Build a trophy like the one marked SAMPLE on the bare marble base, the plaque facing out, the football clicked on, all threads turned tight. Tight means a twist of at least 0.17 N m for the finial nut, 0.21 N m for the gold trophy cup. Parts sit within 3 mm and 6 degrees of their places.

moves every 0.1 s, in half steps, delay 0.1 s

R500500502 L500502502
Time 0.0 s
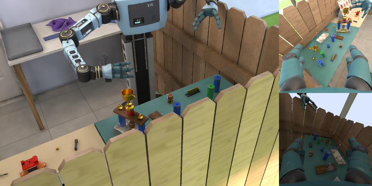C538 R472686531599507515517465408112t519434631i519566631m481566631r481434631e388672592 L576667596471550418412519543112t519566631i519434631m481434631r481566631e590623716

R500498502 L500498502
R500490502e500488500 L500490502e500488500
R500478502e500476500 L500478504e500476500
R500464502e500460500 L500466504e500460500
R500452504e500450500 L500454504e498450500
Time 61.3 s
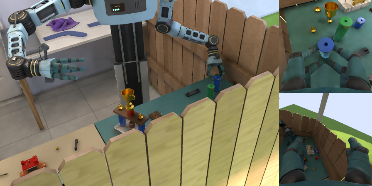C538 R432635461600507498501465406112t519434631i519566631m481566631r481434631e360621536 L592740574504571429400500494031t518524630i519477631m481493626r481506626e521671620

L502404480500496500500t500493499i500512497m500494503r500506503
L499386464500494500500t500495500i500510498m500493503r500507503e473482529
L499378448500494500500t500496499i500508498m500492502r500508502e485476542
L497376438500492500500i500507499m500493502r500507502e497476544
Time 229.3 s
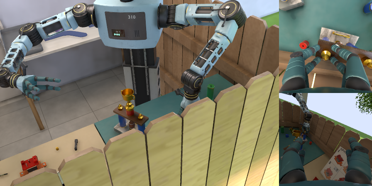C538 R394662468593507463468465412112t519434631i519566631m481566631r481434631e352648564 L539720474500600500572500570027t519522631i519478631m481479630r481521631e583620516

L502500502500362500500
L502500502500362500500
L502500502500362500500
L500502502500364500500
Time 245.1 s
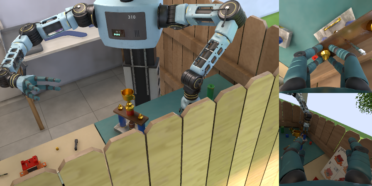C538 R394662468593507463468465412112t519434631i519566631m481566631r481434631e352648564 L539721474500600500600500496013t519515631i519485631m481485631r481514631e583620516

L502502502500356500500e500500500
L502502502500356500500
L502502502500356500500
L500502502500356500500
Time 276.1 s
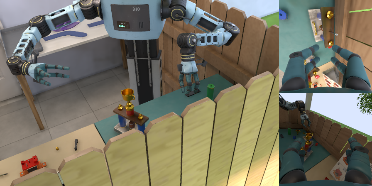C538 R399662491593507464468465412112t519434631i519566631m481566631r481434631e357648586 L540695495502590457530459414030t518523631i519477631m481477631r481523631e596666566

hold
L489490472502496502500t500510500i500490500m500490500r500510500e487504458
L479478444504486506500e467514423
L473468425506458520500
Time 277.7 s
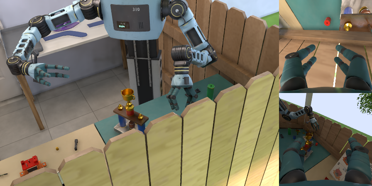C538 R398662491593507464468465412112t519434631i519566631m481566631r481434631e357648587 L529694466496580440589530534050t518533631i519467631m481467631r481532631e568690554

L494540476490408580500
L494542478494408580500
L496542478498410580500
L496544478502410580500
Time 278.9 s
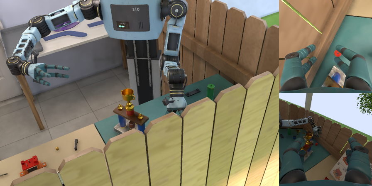C538 R398662491593507464468465412112t519434631i519566631m481566631r481434631e357648587 L523714452498575434419538545050t518533631i519467631m481467631r481532631e523700561

L498568480499402556500e494492484
L498580486497406542500e494494486
L498590490495416530500e498494484
L502592496496442516500e504498490
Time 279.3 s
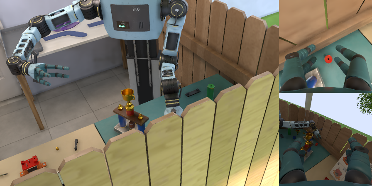C538 R398662491593507464468465412112t519434631i519566631m481566631r481434631e357648587 L522724448509577436400507494050t518533631i519467631m481467631r481532631e521698558

L504586500e508500494
L508560502498488502500
L506534504
hold
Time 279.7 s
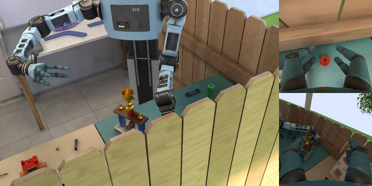C538 R398662491593507464468465412112t519434631i519566631m481566631r481434631e357648587 L522737447520577439405500469050t518533631i519467631m481467631r481532631e521698557

hold
hold
hold
L502516504
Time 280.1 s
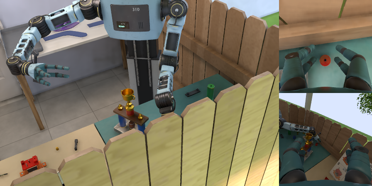C538 R398662491593507464468465412112t519434631i519566631m481566631r481434631e357648587 L522739448520576439405500469050t518533631i519467631m481467631r481532631e522698558

L502528504
L502542506
L502548504
L502546504
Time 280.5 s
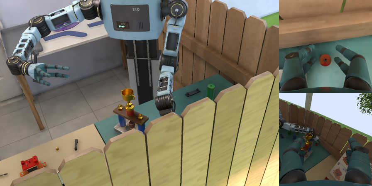C538 R398662491593507464468465412112t519434631i519566631m481566631r481434631e357648587 L522743448520576439405500469050t518533631i519467631m481467631r481532631e522699558

L502538504
L502524502
hold
hold
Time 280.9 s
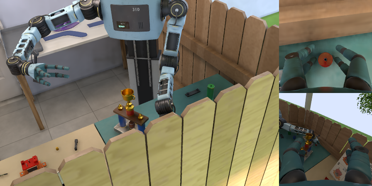C538 R398662491593507464468465412112t519434631i519566631m481566631r481434631e357648587 L522749448520576439405500469050t518533631i519467631m481467631r481532631e522699558

hold
L502502502
hold
Lt500490500i500505500m500505500r500495500
hold
Lt500496500i500505500m500505500
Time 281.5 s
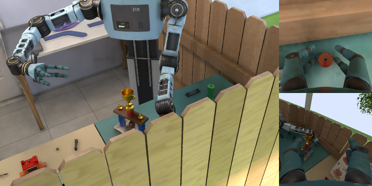C538 R398662491593507464468465412112t519434631i519566631m481566631r481434631e357648587 L522749448520576439405500469043t518528631i519469631m481469631r481530631e522699558

Lt500498500i500505500m500505500r500496500
Li500505500m500505500r500496500
Lt500499500i500502500m500501500r500499500
Lt500495499i500508498m500507498r500493499
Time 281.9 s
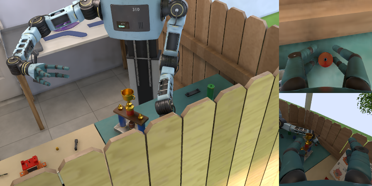C538 R398662491593507464468465412112t519434631i519566631m481566631r481434631e357648587 L522749448520576439405500469033t518524631i519475631m481474631r481526631e522699558

Lt500490497i500515495m500516495r500485496
Lt500485495i500523491m500524491r500476492
Lt500504502i500496502m500500501r500499501
Lt500509503m500500501
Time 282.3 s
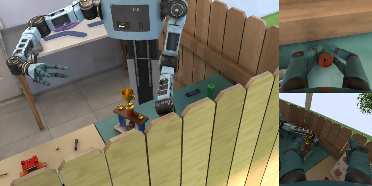C538 R398662491593507464468465412112t519434631i519566631m481566631r481434631e357648587 L522749448520576439405500469006t518513627i519491626m481477630r481524631e522699558

hold
L502484502500502500500r500497500
L500452506i500497500
L492418516500508502500m500503500
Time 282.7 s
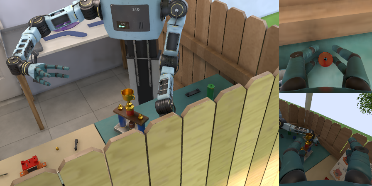C538 R398662491593507464468465412112t519434631i519566631m481566631r481434631e357648587 L522747448520576439405500469029t518523631i519478631m481475631r481525632e522699558

L481392532500514500500r500497499e495508528
L467382549500520500500r500496499e495510536
L461380559500526500500m500504499e509512534
L457382565500530500500r500496499e521512528
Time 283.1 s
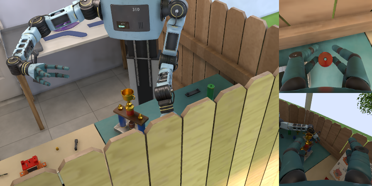C538 R398662491593507464468465412112t519434631i519566631m481566631r481434631e357648587 L518730454515576437403500477031t518523631i519476631m481475632r481525632e521700563

L455384569502534500500e520508520
L453384571502536500500m500505499e512504512
L453384571502538500500r500496498e504502504
L461386577500538500500r500495498e502500500
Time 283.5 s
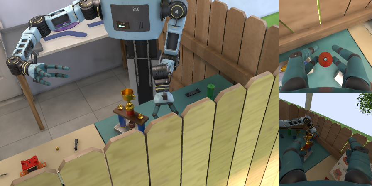C538 R398662491593507464468465412112t519434631i519566631m481566631r481434631e357648586 L510711465503576436400500495031t518523631i519476631m481475632r481525632e524702568

L476392584500540500500
L506410588500542500500m500506498
L544438583502546500500r500495499
L583470566502546500500
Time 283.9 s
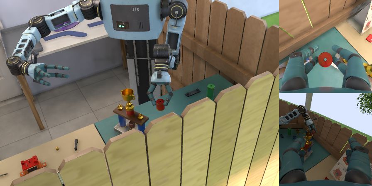C538 R398662491593507464468465412112t519434631i519566631m481566631r481434631e357648586 L507694478489576436402500518031t518523631i519476631m481475631r481525631e525702569

L615496542502542500500r500494499
L633508527500538500500m500506499
L641508527500536500500
L638508515500532500500e588496490
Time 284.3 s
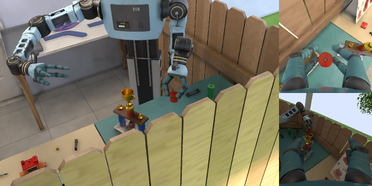C538 R398662491593507464468465412112t519434631i519566631m481566631r481434631e357648586 L524692485474576441409500541031t518524631i519476631m481476631r481525631e534704573

L632512485500528500500r500493499e618484478
L619516460500522500500m500507498e621476470
L601514450500514500500e593474464
L573510461e555480469
